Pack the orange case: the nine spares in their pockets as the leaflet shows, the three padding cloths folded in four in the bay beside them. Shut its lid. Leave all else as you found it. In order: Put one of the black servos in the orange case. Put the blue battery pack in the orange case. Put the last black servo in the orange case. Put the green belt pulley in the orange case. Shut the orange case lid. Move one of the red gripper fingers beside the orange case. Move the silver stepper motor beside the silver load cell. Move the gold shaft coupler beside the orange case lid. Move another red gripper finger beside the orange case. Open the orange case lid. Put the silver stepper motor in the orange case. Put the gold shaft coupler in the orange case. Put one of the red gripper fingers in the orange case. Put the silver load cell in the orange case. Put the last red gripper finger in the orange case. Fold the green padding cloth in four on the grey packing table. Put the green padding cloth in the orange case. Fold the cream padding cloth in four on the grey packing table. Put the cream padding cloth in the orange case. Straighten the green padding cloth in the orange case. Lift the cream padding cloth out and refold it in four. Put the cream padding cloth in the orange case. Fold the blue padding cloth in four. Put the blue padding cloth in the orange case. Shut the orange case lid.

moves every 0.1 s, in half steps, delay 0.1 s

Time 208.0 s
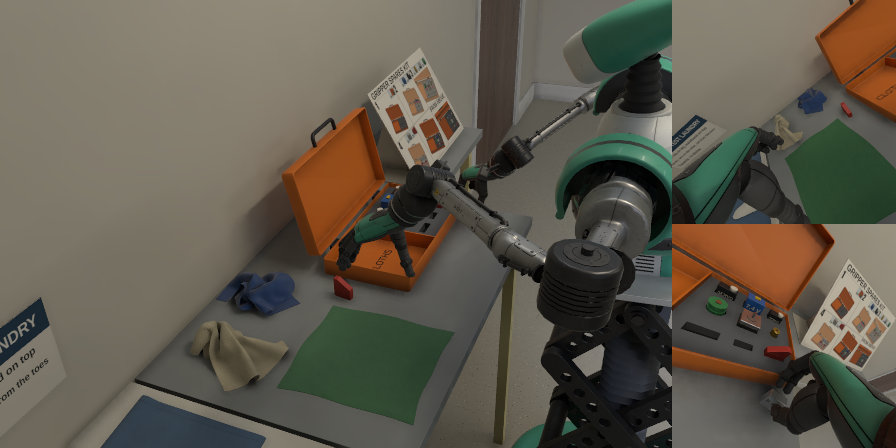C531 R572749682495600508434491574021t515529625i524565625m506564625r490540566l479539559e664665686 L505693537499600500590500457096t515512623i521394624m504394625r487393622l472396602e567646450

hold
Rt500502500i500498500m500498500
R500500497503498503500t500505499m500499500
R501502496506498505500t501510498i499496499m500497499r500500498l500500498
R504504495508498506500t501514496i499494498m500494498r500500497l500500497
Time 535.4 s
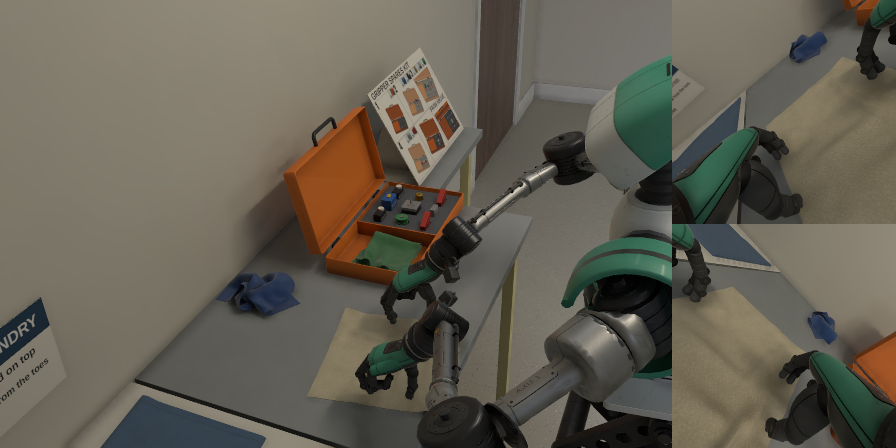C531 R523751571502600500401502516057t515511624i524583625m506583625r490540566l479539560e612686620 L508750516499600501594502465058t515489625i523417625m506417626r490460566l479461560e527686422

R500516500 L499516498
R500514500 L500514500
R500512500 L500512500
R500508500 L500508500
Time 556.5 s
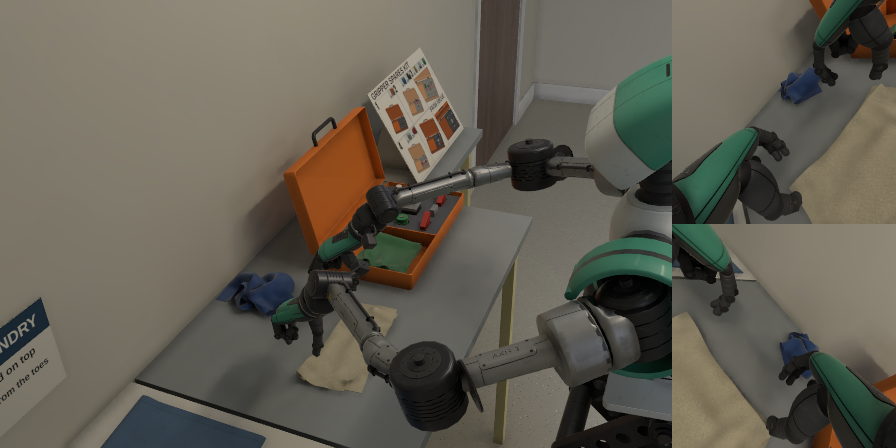C531 R485741587502600500400502510052t515513624i523580625m506580625r490540566l479539560e590682608 L467740540500600499571500430052t515487624i524420625m506420625r490460566l479461560e519683446

R515494476500464500500 L544494487502536499500
R515494476500464500500 L544494487499536498500
R516494478500464500500 L544494487499536498500
R516494478498464501500 L547494488500536500500e505490473
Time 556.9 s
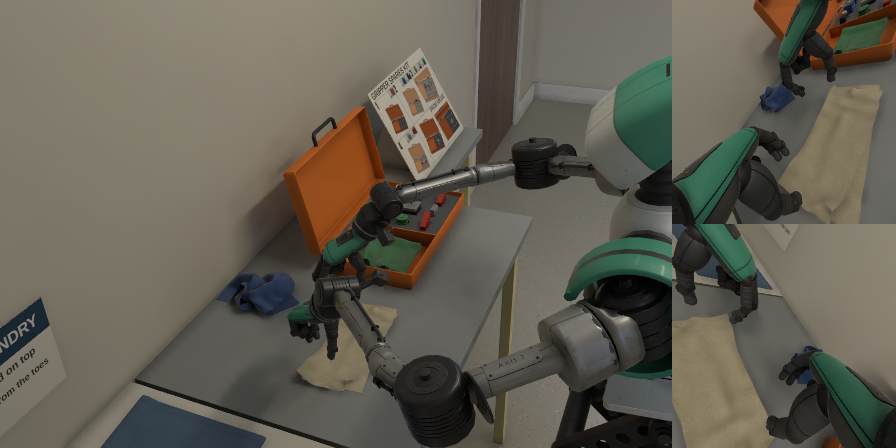C531 R488740583501600501401502485052t515513624i523580625m506580625r490540566l479539560e592683609 L476738537500600500551500414052t515487624i524420625m506420625r490460566l479461560e520682438

R515494476498464501500 L547494490502536499500
R516496473500464500500 L547496494499536498500
R517500469500464500500 L549500500499536498500
R515502465499464498500 L550502510499536498500
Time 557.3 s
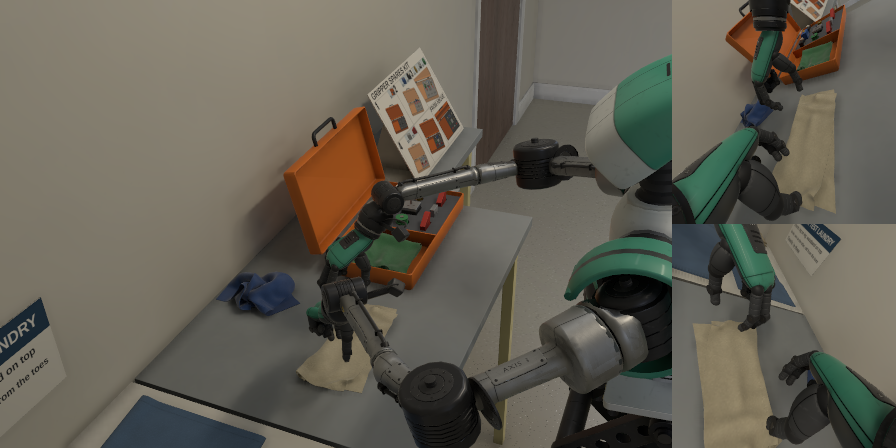C531 R491739578501600501408501460052t515513624i523580625m506580625r490540566l479539560e593683610 L486737535500600500528500404052t515487624i524420625m506420625r490460566l479461560e521681434

R515504463499464498500 L551504514499536498500
R514504461500466500500 L553504520502536499500
R517506462500466500500 L553506520502536499500
R516506461500464500500e487502488 L555506519500536500500
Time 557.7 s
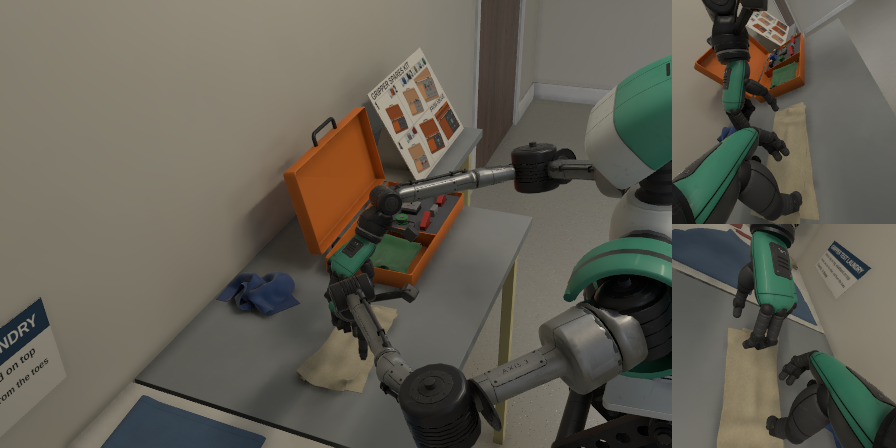C531 R494739570501600501421501439052t515513624i523580625m506580625r490540566l479539560e592685608 L496738538500600500503500400052t515487624i524420625m506420625r490460566l479461560e521683435

R516506461499464498500 L555508519499536498500
R514506461499464498500 L553508520499536498500
R514506461499464498500 L551508520500536500500
R513506466500468500500 L546504518500532500500
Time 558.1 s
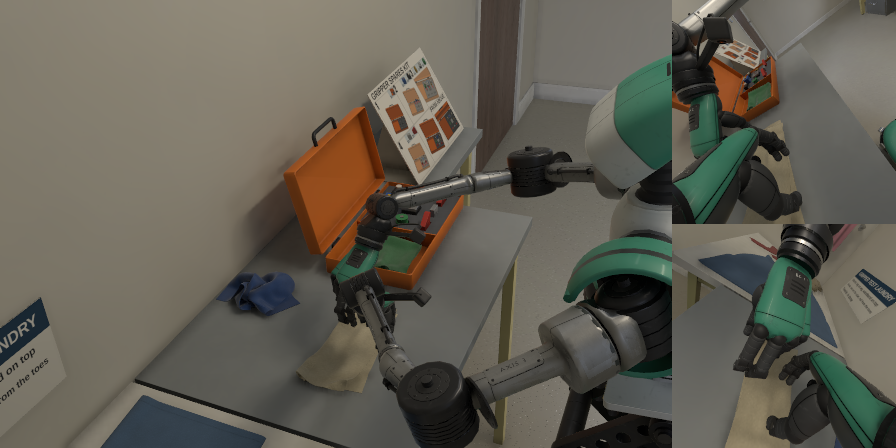C531 R497741562501600501439501421052t515513624i523580625m506580625r490540566l479539560e589686605 L507740542501600500478500402052t515487624i524420625m506420625r490460566l479461560e521685439

R513504470500474500500 L541504515500526500500
R509502478500480500500 L529502511500520500500e497500516
R506500485500486500500 L522502507500514500500e496498512
L510500503e498498505
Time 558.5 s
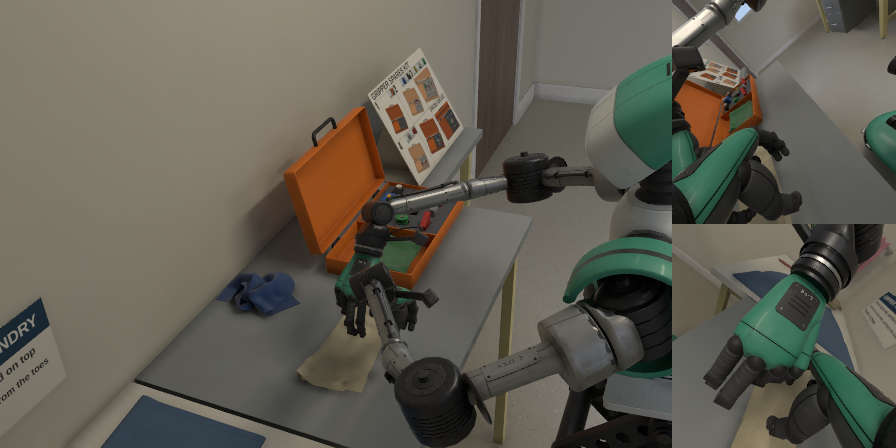C531 R499742556501600501455501411052t515513624i523580625m506580625r490540566l479539560e586687602 L515741545500600500460500409052t515487624i524420625m506420625r490460566l479461560e520686443

hold
R500498500
hold
hold
B502500500
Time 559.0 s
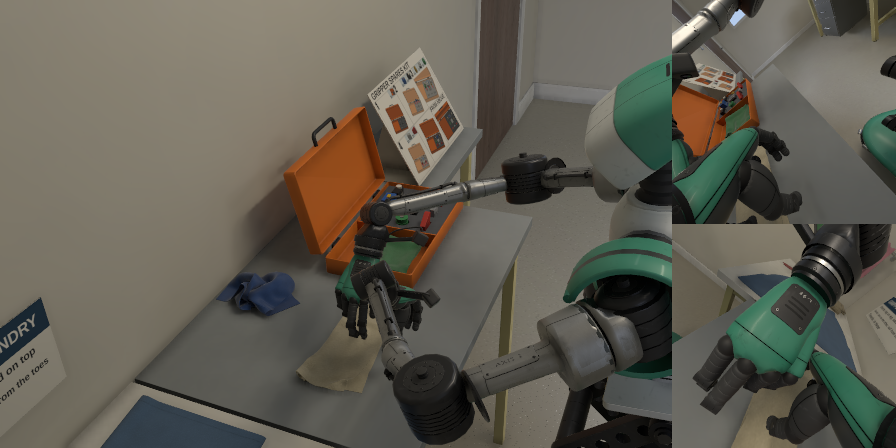C531 R499742555501600501458501409052t515513624i523580625m506580625r490540566l479539560e586687601 L516741545500600500457500410052t515487624i524420625m506420625r490460566l479461560e520686444

B509500500
B518499501
B525499501
B530499501
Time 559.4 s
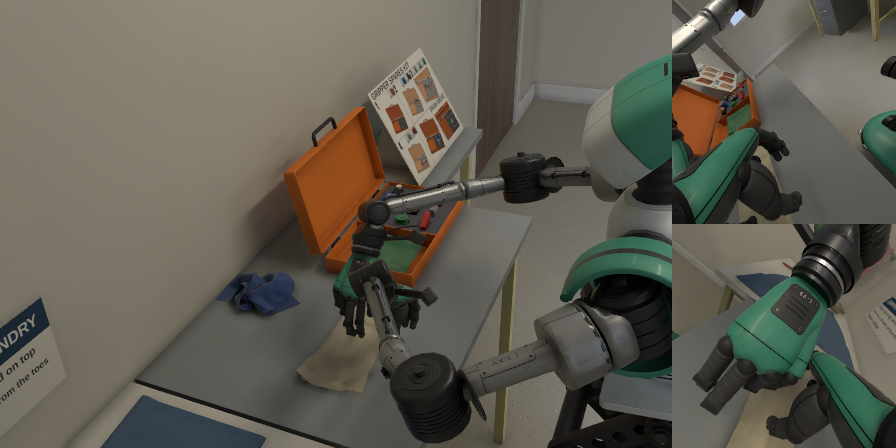C531 R497741556501600501458501409052t515513624i523580625m506580625r490540566l479539560e583687603 L514740546500600500457500410052t515487624i524420625m506420625r490460566l479461560e517686445

B531499500
L500498500 B528499501
B521499501
B513500501
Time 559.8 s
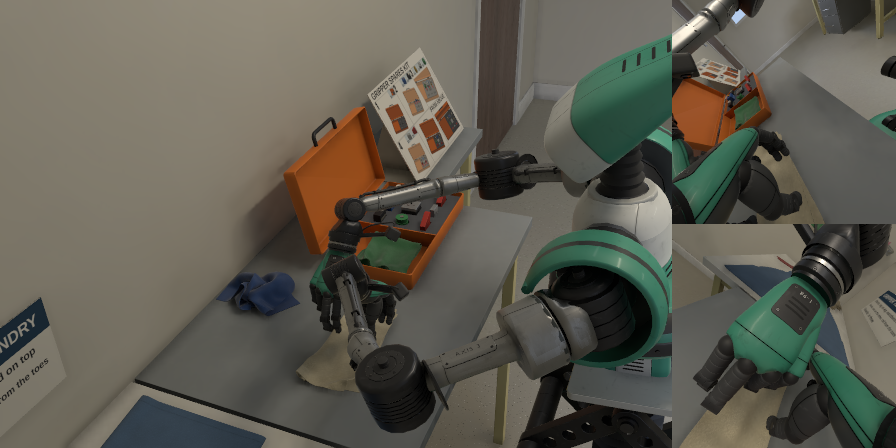C531 R485742562501600501458501409052t515513624i523580625m506580625r490540566l479539560e572687608 L502741552500600500457500409052t515487624i524420625m506420625r490460566l479461560e507686450

hold
hold
hold
hold
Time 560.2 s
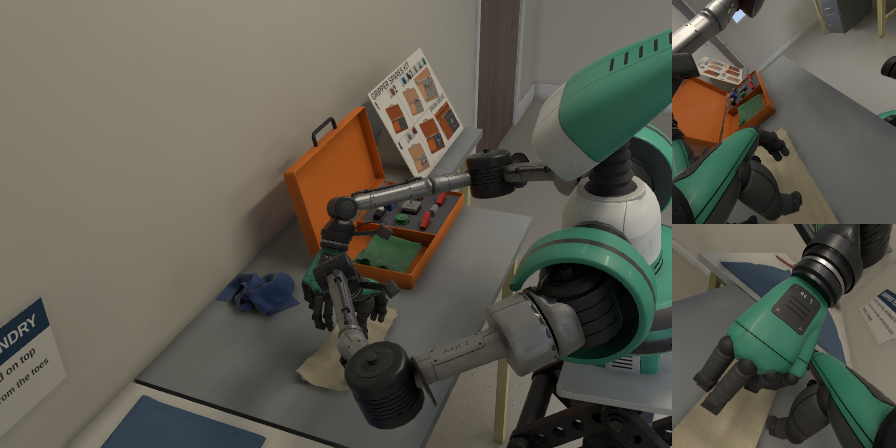C531 R483742563501600501458501409052t515513624i523580625m506580625r490540566l479539560e569687610 L500741553500600500458500409052t515487624i524420625m506420625r490460566l479461560e504686452

hold
R498506501 L499506503
R500512500 L501514502
R500520500 L501524504
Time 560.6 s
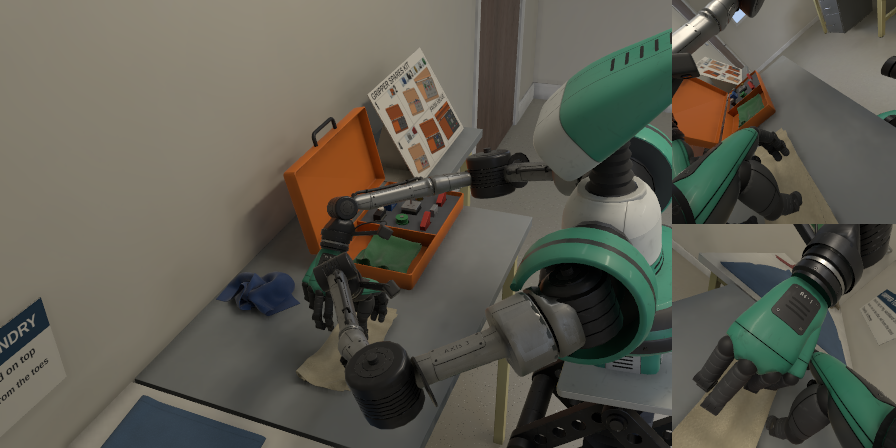C531 R482742563501600501458501409052t515513624i523580625m506580625r490540566l479539560e569688610 L500741554500600500458500409052t515487624i524420625m506420625r490460566l479461560e504686452

R498528501 L500532506
R498536501497500499500 L498538507
R499538503 L499540504502502499500
R499532503 L501534504
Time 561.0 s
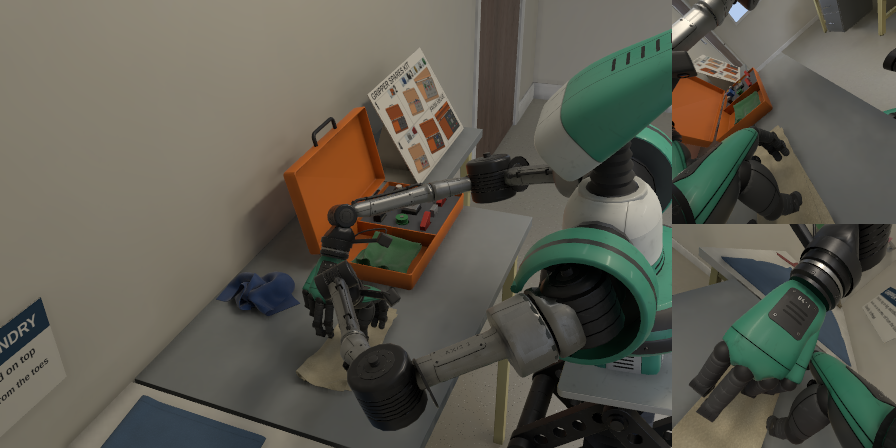C531 R482748563501600500458501409052t515513624i523580625m506580625r490540566l479539560e569690608 L500747555500600500458500409052t515487624i524420625m506420625r490460566l479461560e505689454

R500524500 L501524502502500499500
R502516499 L500516500
R500510500 L499510498
R500504500
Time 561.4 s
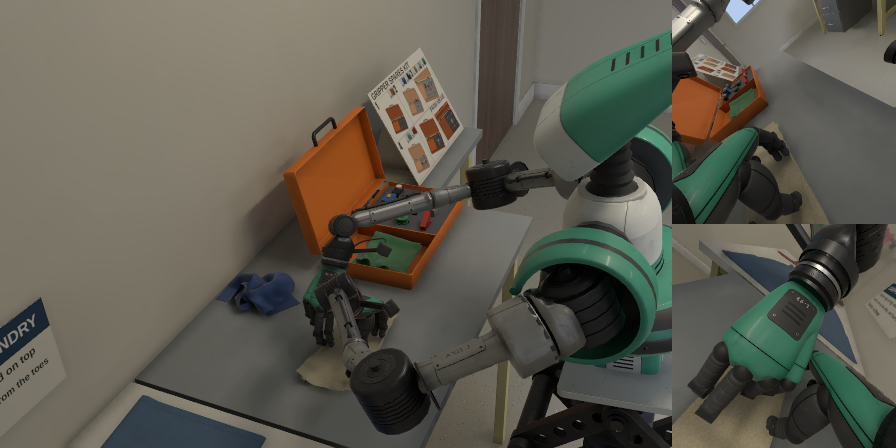C531 R482753564502600500458500409052t515513624i523580625m506580625r490540566l479539560e569692606 L500753555501600501457501410052t515487624i524420625m506420625r490460566l479461560e506692454

hold
hold
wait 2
R500502500 L500502500
R500504500 L500504500
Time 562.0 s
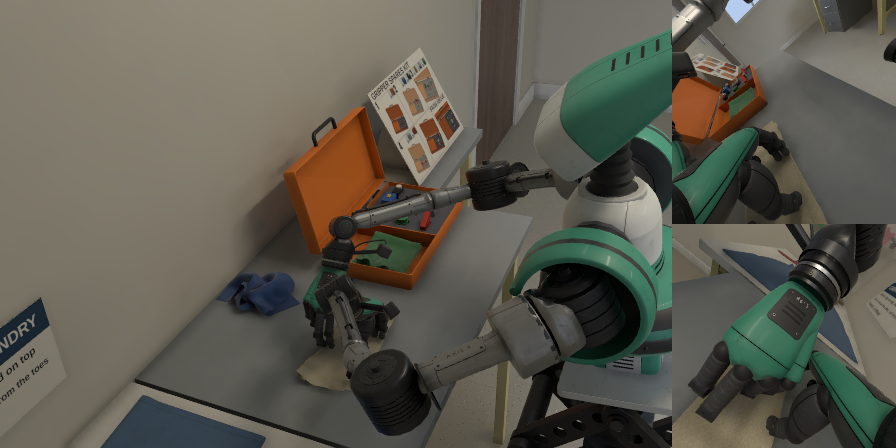C531 R482754564502600500458500409052t515513624i523580625m506580625r490540566l479539560e569693606 L500754555501600501457501410052t515487624i524420625m506420625r490460566l479461560e506692454

R500506500 L501506502
R500506500 L501506502
R500508500 L502506499
R500508500 L502508499
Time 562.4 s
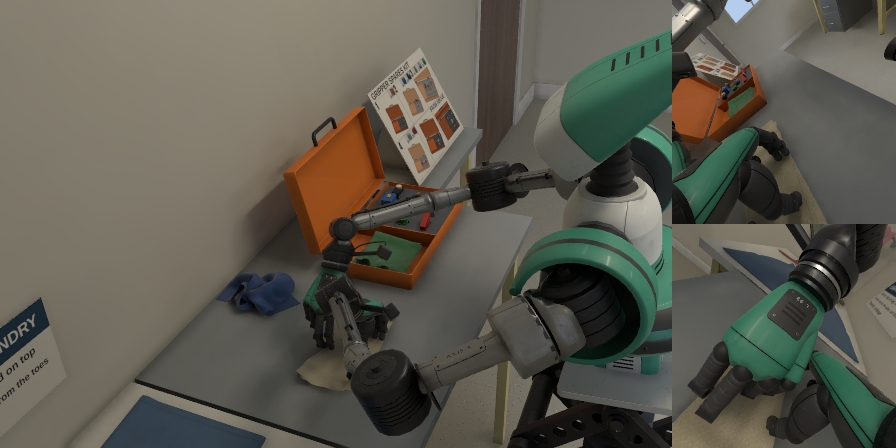C531 R482755564502600500458500409052t515513624i523580625m506580625r490540566l479539560e569693606 L500755555501600501457501410052t515487624i524420625m506420625r490460566l479461560e506693455

R500506500
R500506500t500502500i500499500m500498500 Lt500497500i500502500m500501500
R500508500t501506499i500498500l500500499 L499506496t500493500m500502500
R499508498t501512499i500495500m500495499r500500498l500500498 Lt501487499i500505499m500505499r500500498l500500498
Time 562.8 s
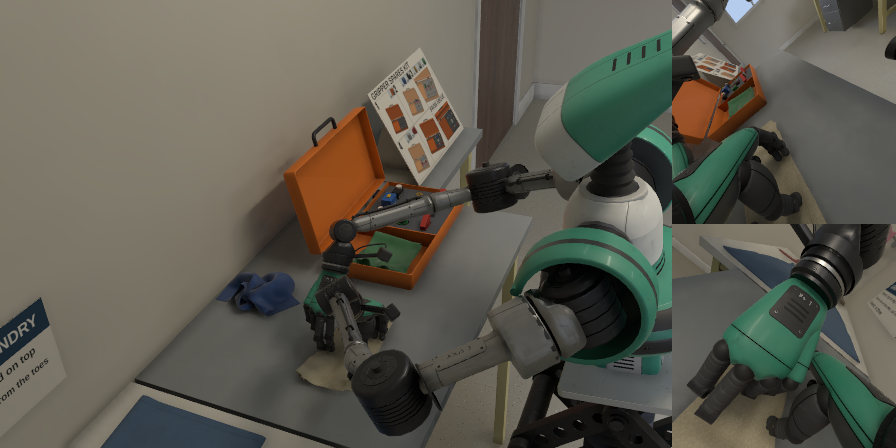C531 R482756564501600500458500409052t515513624i523580625m506580625r490540566l479539560e569694605 L500755555500600501457501410052t515487624i523420625m506420625r490460566l479461560e506693455

R499508496t501518497i500493499m500493498r500500497l501500497 L498506494t501481497i499509499m500508498r500500497l501500497
R498508494t501517497i499492499m500492498 L498506494t501483497i499509499m500508498
R496506495t501514497i499492499m500493498r500500497l501501497 L497506492t501487497i500508499m500507499r500500497l501499497
R497506497t501509499i499493500m500494500r500500497 L496506493t501491499i500507500m500506500r500500497
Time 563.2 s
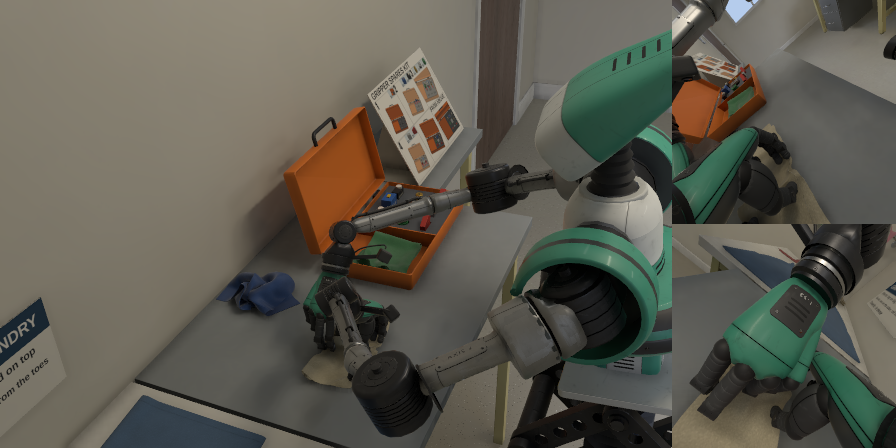C531 R482756563501600500458500409030t515528622i523574624m506573624r490540564l479539557e568694605 L500755555500600501457501410029t515471622i523427625m506427623r490460563l479461557e506693454

R497506497t500506500i500494500m500495500l500500498 Lt501494499i500506499m500505500l500500498
R499506496t500505500i500494500m500495500r500500497l500500498 L496506495t501495500i500506500m500505500r500500497l500500498
R499506496t500505499i500494499m500495499l500500498 L497506492t500495499i500506499m500505499l500500498
R499508496t500505499i500494500m500495500r500501497l500501498 L497506492m500504500r500499497l500499498
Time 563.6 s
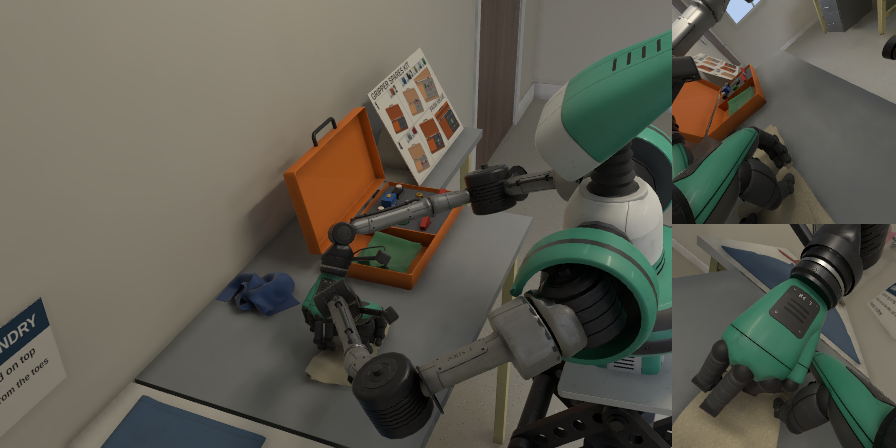C531 R481756562501600499458500409015t516537621i523567624m506566623r490540561l479539555e568694604 L499755554501600501457502410014t516463621i523434624m506434623r490460560l479460555e506693453

Rt500505499m500495500l500501498 L497506492t500496499i500504500m500504500l500499498
R499506496t500505499i500496500r500501498 L496506493t500496499i500503500m500504500l500499498
R497508497t500506498i500495499m500496499 L496506493t501495499i500504500r499499499
R497508497t500506498m500496499r499501499l500501499 L496506493t501495499i500504499m500504499l500499499
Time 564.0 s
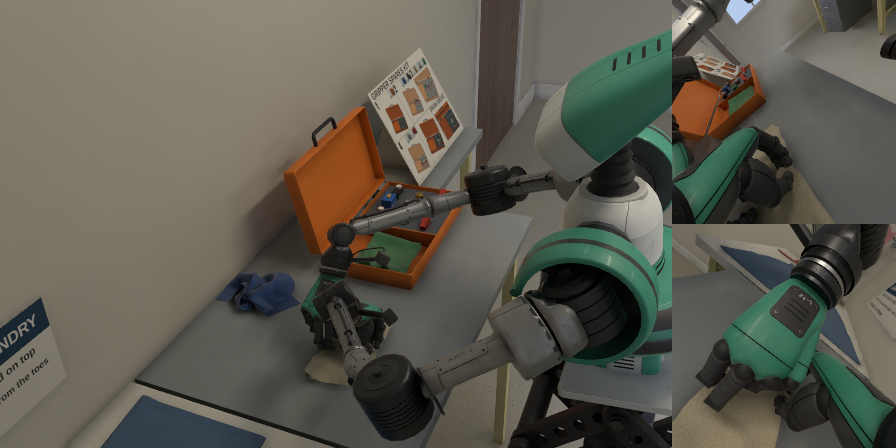C531 R481756561501600499458500409006t516540621i523561624m506561623r490541558l479540552e567694603 L499755553501600501457502410006t516460620i523439623m506438623r490459557l479459552e506693452

R499506496i500496499r499501499 L497508492t501495499r499499499
R499506496t500507498m500497499 L497508492i499504499m499504499r500499499
R498508494m499497499r500501499 L496506493t501495499i499504500
R496506495i499496500m499497499 L496506493r500499499
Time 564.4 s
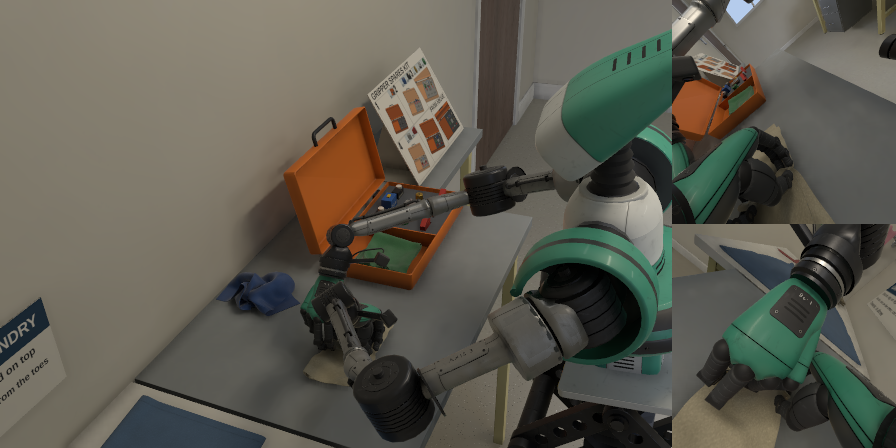C531 R481756560501600499458500409004t516541621i523559623m506559623r490542557l478541551e567694603 L498755552501600501457502410003t516458621i523440623m506440623r490458556l478458551e507693452

R496506495r500501499 L495508491t501494498i499505499m500504499
R496508495t500508498m500496499 L495508491t501493498m500505499
R498508494i500496499 L495508491i500505499r500499500
R498508494t501509497m500496499 L496508493
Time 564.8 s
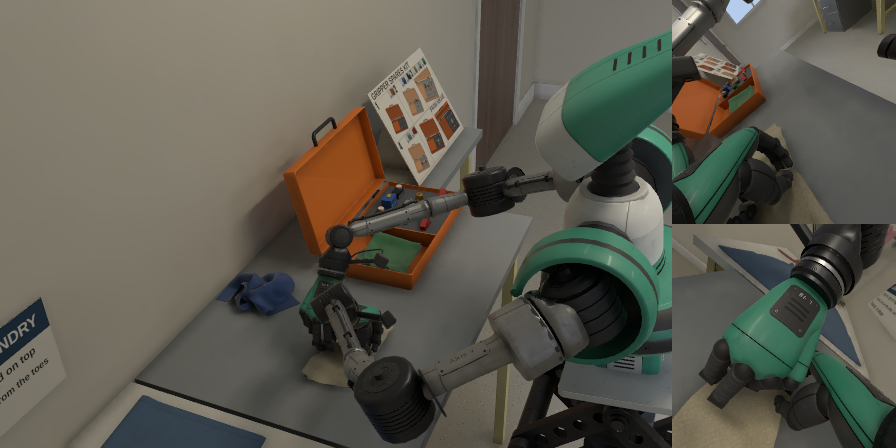C531 R480756559501600499458500409003t516540622i523558624m506558623r490543556l478541551e566694602 L498755551501600501457501410002t515458621i523441624m506441623r490457556l478458551e507693451

Rt501510497i499495499m500495499 L498508494i500506499
Lt501492497m500505498
R499506498 L499508496
Rt501511496i499494498m500495498 Lt501491497
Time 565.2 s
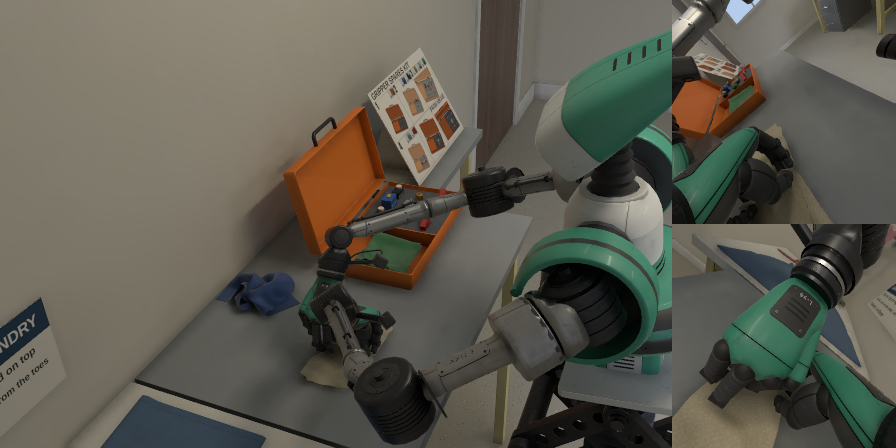C531 R480756558501600500458500409002t516540622i523558624m506557624r490543556l478541551e566694601 L497755550500600501457501410001t515458622i524442624m506442624r490457556l478458551e507693450

Li499506498m500505498
hold
R500508500 Lm500506498
R500506500
R500504500 L499504496
R500498500 L499500496
R500492500 L499492498
R499482498 L499484498
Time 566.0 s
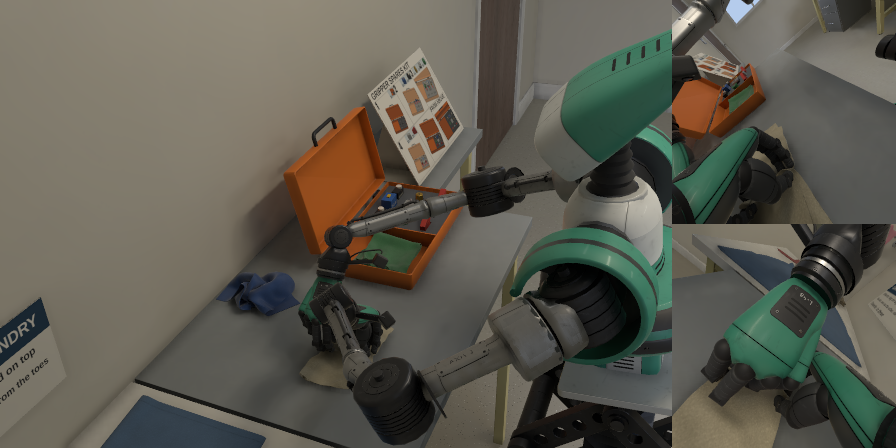C531 R480756558502600500458500409002t516541622i523558625m506557624r490543556l478541551e566694602 L497755550501600501457501410001t515458622i524442624m506442624r490457556l478458551e507692450

R498474501 L499474498498500501500t501490496
R498466501 L497466499
R496462499 L496462499
R493458498 L491458499
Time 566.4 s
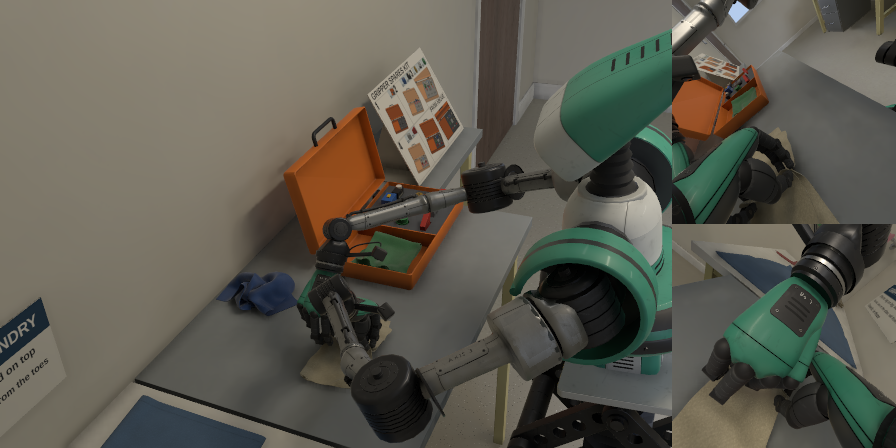C531 R479750558501600500458500409002t516541622i523558625m506557624r490543556l478541551e566692603 L497749550500600500457500410000t516458622i524443624m506442624r490457556l478458551e506691450

R491454499 L489454499
R489450499 L487450500
R487448498 L489450498t501491497
R487450498 L487448498
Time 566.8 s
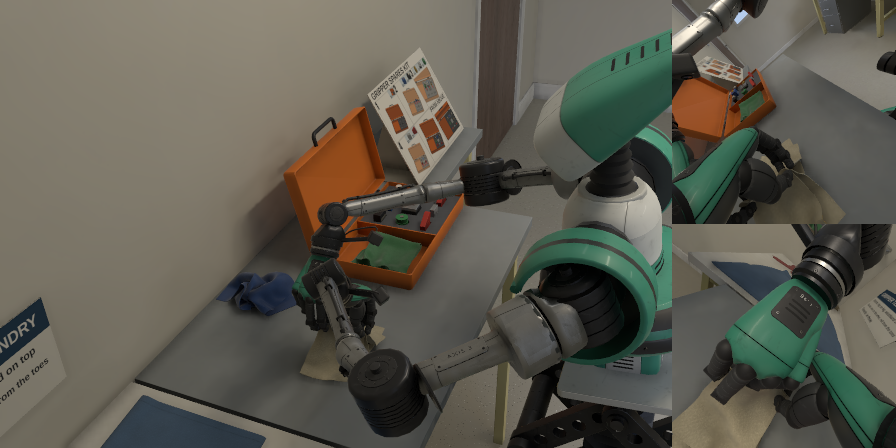C531 R477741558501600500458500409002t516541622i523558625m506557624r490543556l478541551e564689603 L494740550500600500457500410000t516457622i524443624m506443624r490457556l478458551e505688449

R485448499 L485448499e492474503
R483448500 L480450498m499506498
R480444498 L478448499i499506499
R478448499 L478448497i499506498
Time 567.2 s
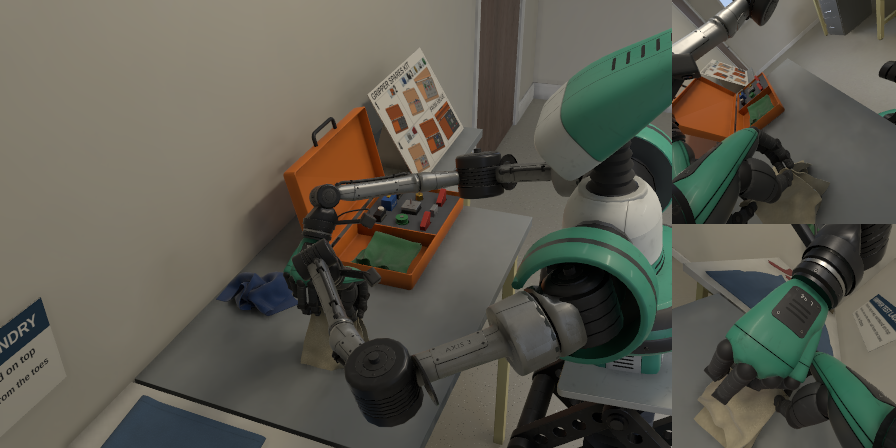C531 R474730558501600500458500409002t516541622i523558625m506557624r490543556l478541551e561684602 L491730549500600500457500410000t516457622i524443624m506443624r490457556l478458551e504683449

R476446498 L476444498t501490496m500506497
R477448500e478462480 L477448500m500506497
R478452499 L478454499
R483462500 L483462500498500501500
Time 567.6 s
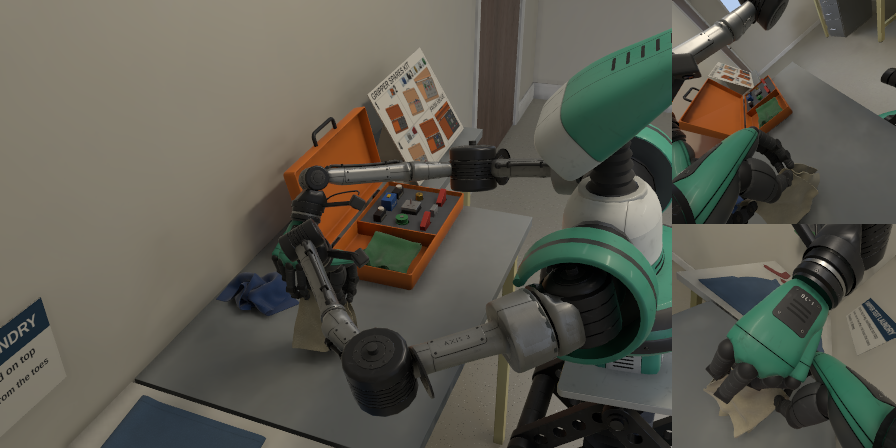C531 R469720558501600500458500409002t516541622i523558625m506557624r490543556l478541551e557677598 L486719549501600500457501410000t516457622i524444624m506443624r490457556l478458551e502679451

R489472498 L487472500
R494482500 L492482501
hold
hold
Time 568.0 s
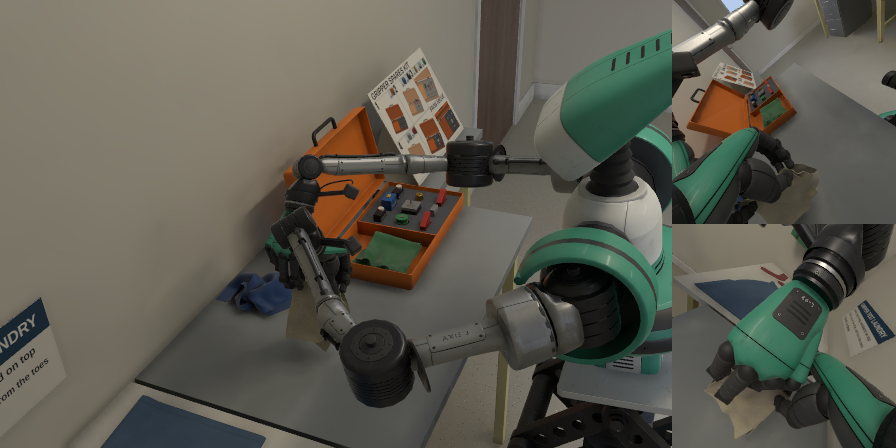C531 R467715558502600500458500409002t516541622i523558625m506557624r490543556l478541551e555673595 L484714549500600500457500410000t516457622i524444624m506443624r490457556l478458551e502677452

hold
hold
hold
hold
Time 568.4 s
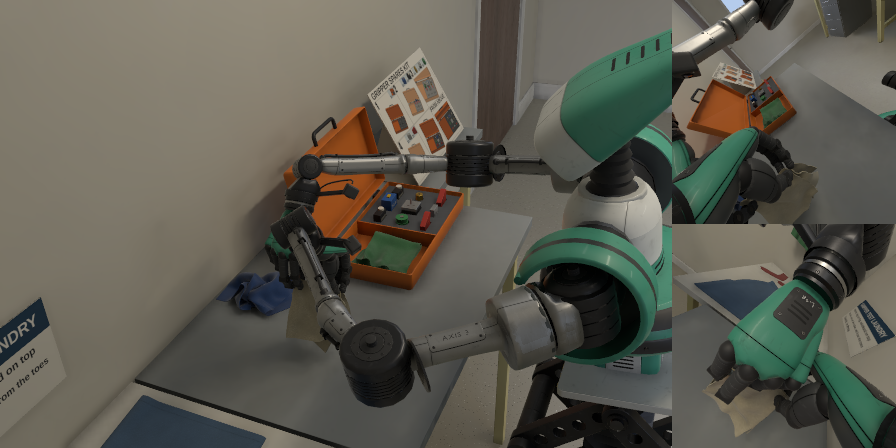C531 R467715558501600500458500409002t516541622i523558625m506557624r490543556l478541551e555673595 L484714549500600500457500410000t516457622i524444624m506443624r490457556l478458551e502677453

hold
hold
B500495500
B500484500
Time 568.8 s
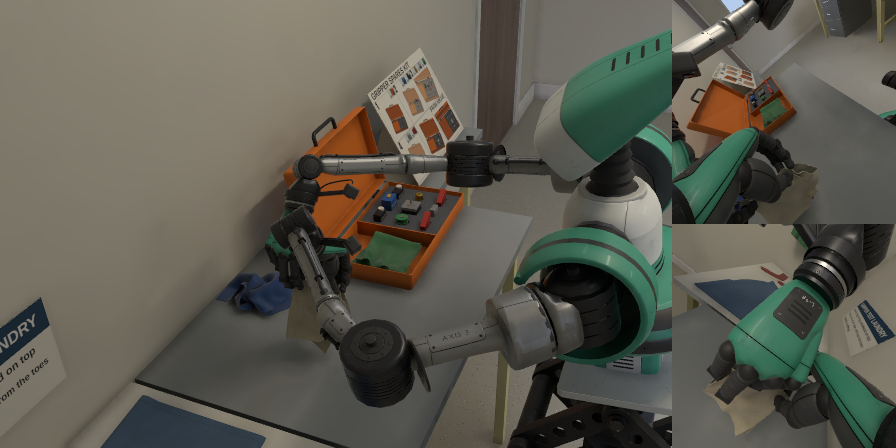C531 R467715558501600500458500409002t516541622i523558625m506557624r490543556l478541551e555673595 L484714549500600500457500410000t516457622i524444624m506443624r490457556l478458551e502677453

B500470500
L505498509 B500458500
B500449499
B500442499
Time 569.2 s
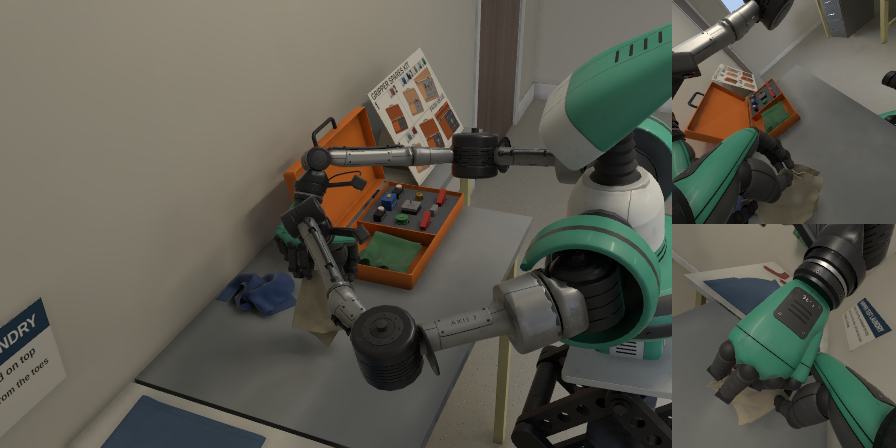C531 R472715569502600500458501409002t516541622i523558625m506557624r490543556l478541551e559673604 L489714560500600500457500410000t516457622i524444624m506443624r490457556l478458551e506677462

B500438499
R499498498 B500438500
B500443500
B500450500
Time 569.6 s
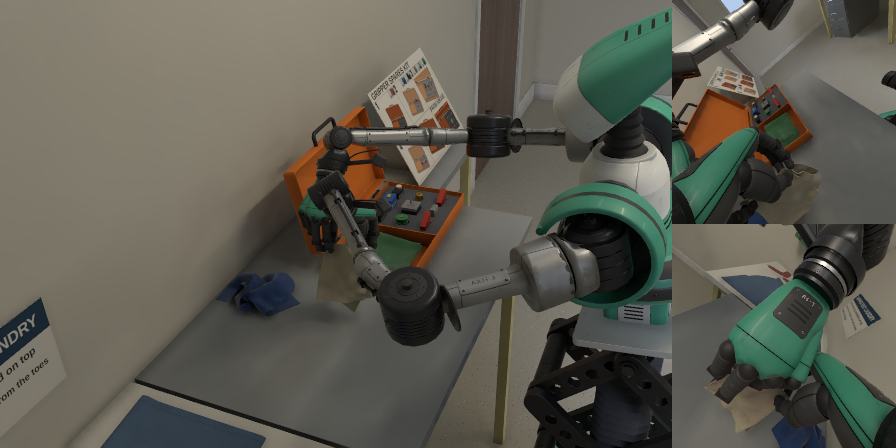C531 R483715592501600500458500409002t516541622i523558625m506557624r490543556l478541551e570673626 L500714583500600500457500410000t516457622i524444624m506443624r490457556l478458551e516677484

B500459499
B500472500
B500486500
hold
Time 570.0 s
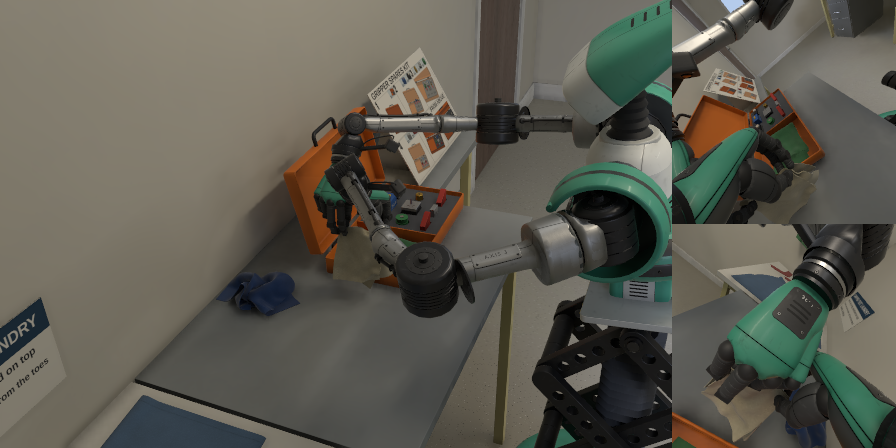C531 R490715606501600499458500409002t516541622i523558625m506557624r490543556l478541551e577673641 L507714597500600499457499410000t516457622i524444624m506443624r490457556l478458551e523677499

hold
R499500496
hold
hold
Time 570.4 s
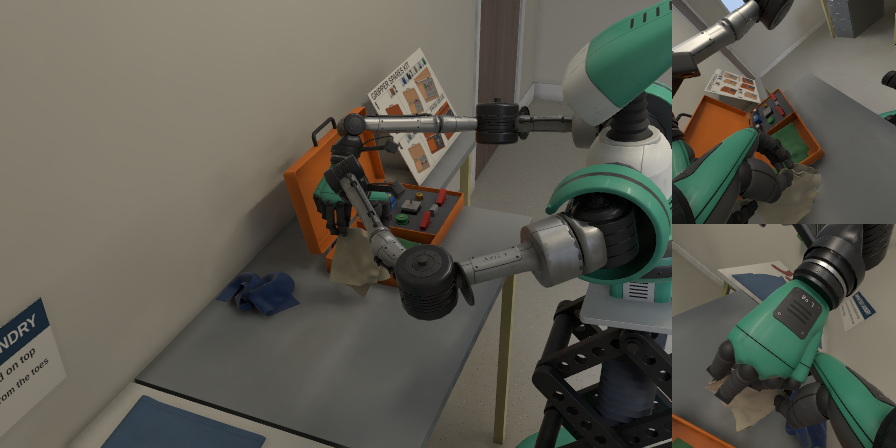C531 R489715605502600500458500409002t516541622i523558625m506557624r490543556l478541551e577673642 L506714596500600500457500410000t516457622i524444624m506443624r490457556l478458551e524677500

hold
hold
hold
hold
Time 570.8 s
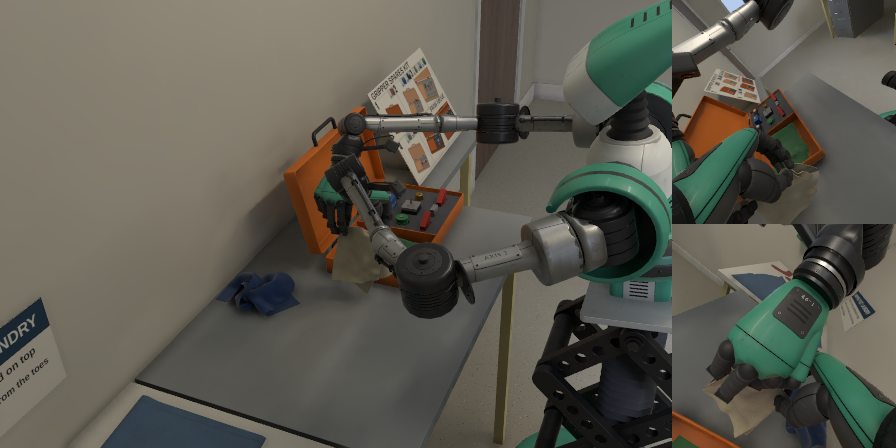C531 R489715606501600500458500409002t516541622i523558625m506557624r490543556l478541551e578673642 L506714597500600500457500410000t516457622i524444624m506443624r490457556l478458551e524677500

hold
R500504500 L501504502
R500510500 L500510500
R499518498 L502518499
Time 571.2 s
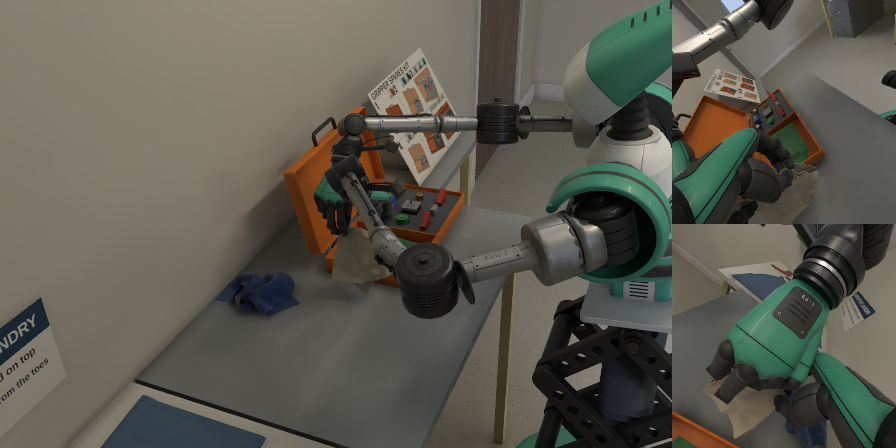C531 R489715606501600500458500409002t516541622i523558625m506557624r490543556l478541551e577673642 L506714597500600500457500410000t516457622i524444624m506443624r490457556l478458551e524677500

R500524500 L502524499
R501530504 L504530505
R503530509 L504532511
R508526516498500501500 L508528518499500503500
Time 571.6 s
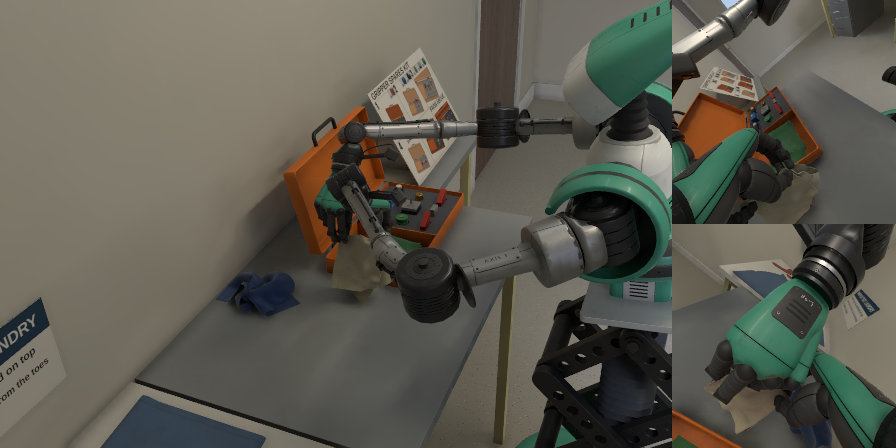C531 R489721606502600500458500409002t516541622i523558625m506557624r490543556l478541551e578675642 L507720597500600500457500410000t516457622i524444624m506443624r490457556l478458551e524679500

R510522524497498503500 L512522523
R515516531497500503500 L515516531497500503500
R516512535494500502500 L518512534494500502500
R518508538494500502500 L518508538494500502500
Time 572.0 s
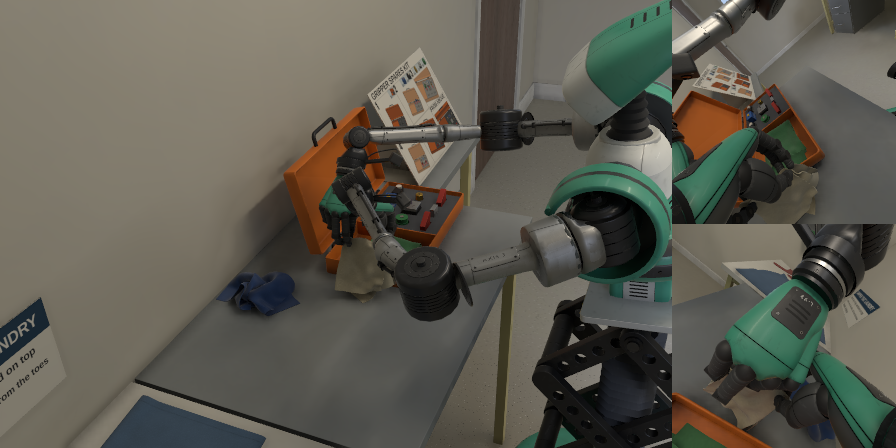C531 R492725611500600498458498409002t516541622i523558625m506557624r490543556l478541551e580679645 L509724602499600498457498410000t516457622i524444624m506443624r490457556l478458551e524681504

R518508538494500502500 L518508538494500502500
R518508538494500502500 L519508538495500504500
R517508536494500502500 L519508536495500504500
R519510538494500502500 L519508536495500504500e500492536
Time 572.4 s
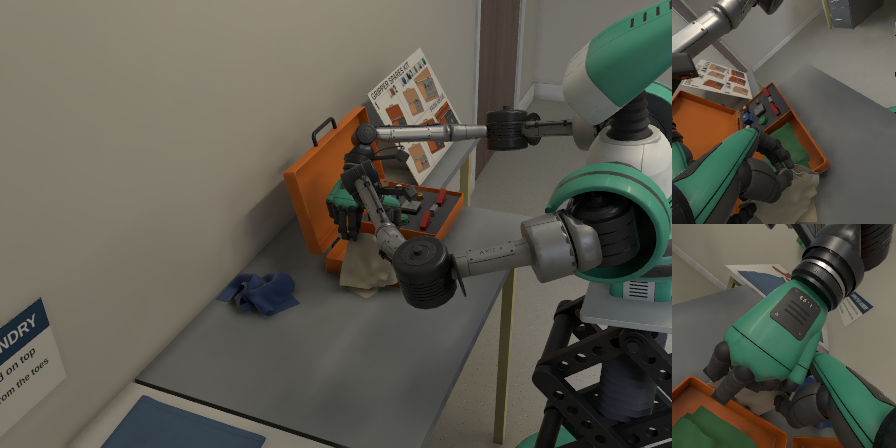C531 R495727618498600494458494409002t516541622i523558625m506557624r490543556l478541551e585682651 L513726610497600494457493410000t516457622i524444624m506443624r490457556l478458551e524681512

R518510538494500502500 L517510536494500502500e501490540
R518512538494500502500 L517512536495500504500
R516514535494500502500 L519514536495500504500
R516516535492500503500e520508521 L518516534495500504500
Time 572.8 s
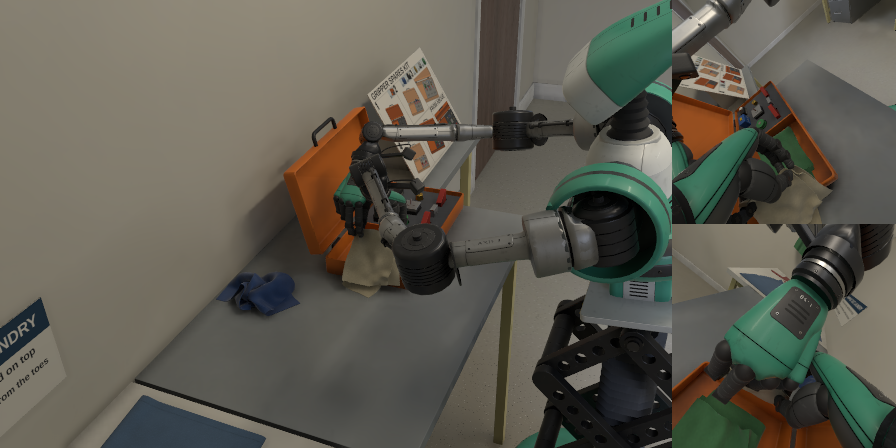C531 R499729626497599490458489410002t516541622i523558625m506557624r490543556l478541551e590684656 L516729617495599490457489410000t516457622i524444624m506443624r490457556l478458551e524679520

R516518533492500503500 L516516535494500502500
R513516531 L515516531494500502500
R512514528496500501500 L513512525495500504500
R509508520 L508510518
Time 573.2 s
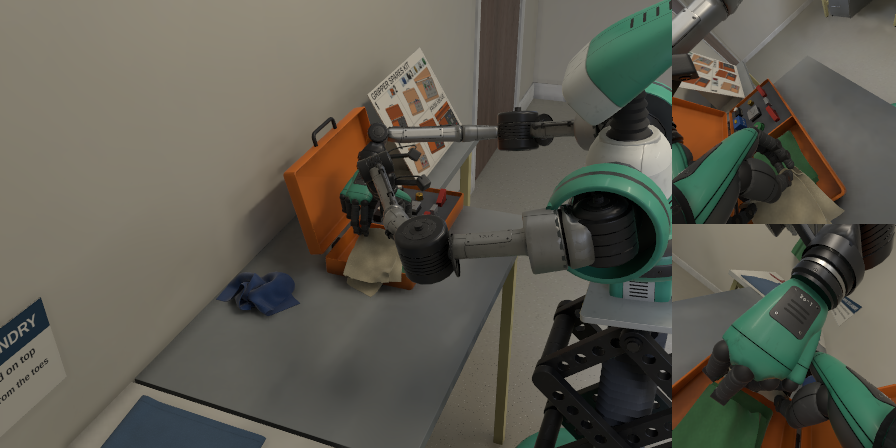C531 R502733632495599486458485410002t516541622i523558625m506557624r490543556l478541551e593686659 L519732624494599485457484411000t515457622i524444624m506443624r490457556l478458551e526680528

R508506512498500501500 L506506513
hold
hold
hold
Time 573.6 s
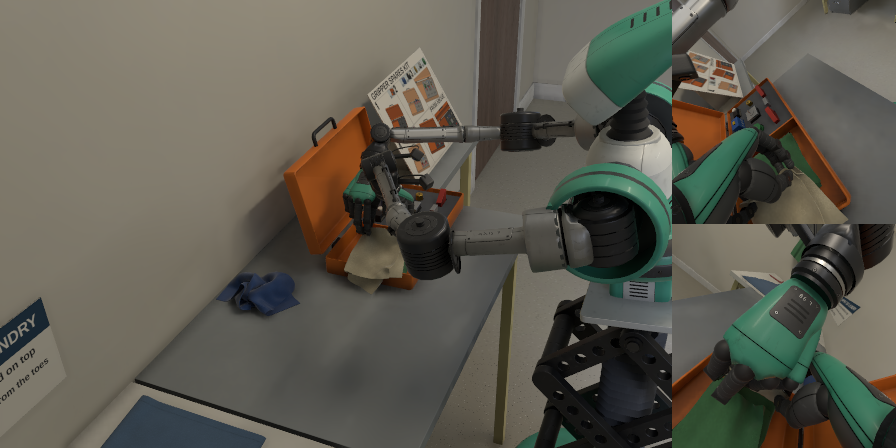C531 R503734634494599484458484411002t516541622i523558625m506557624r490543556l478541551e595688660 L520733626493599485457483411000t515457622i524444624m506443624r490457556l478458551e527680531

hold
R500500500
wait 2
R501500502 L501502502
R501502504 L504504505
R503506509 L505508509
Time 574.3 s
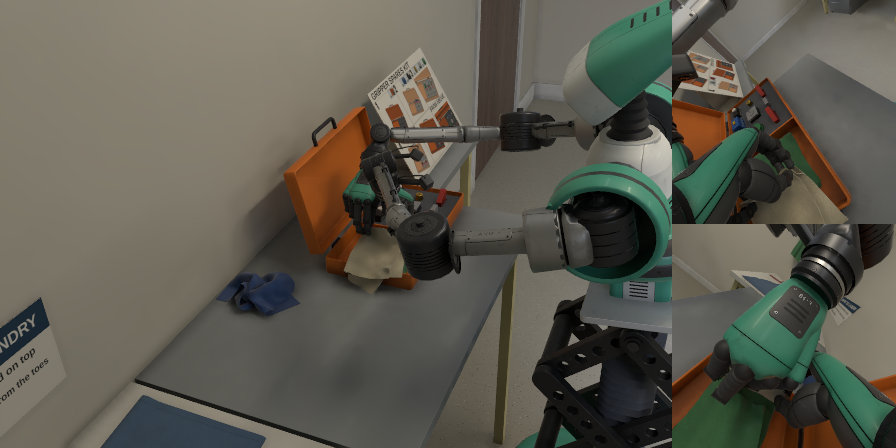C531 R503734634494599485458484411002t516541622i523558625m506557624r490543556l478541551e595688660 L520733626493599485457483411000t515457622i524444624m506443624r490457556l478458551e527680531

R505510515 L506510513
R507514519 L506514517
R507516521499500503500 L509514520
R507516521 L510516522
